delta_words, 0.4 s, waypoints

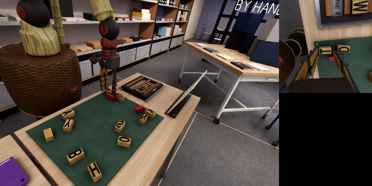R -111 374 607, 0 100 -1, 80 -1 -61, 51. Base. Camera 411, 6 53 84, 99 -12 0

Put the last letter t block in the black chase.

R right 1 down 1 near 1 tipaway 0 close 13 B500500500
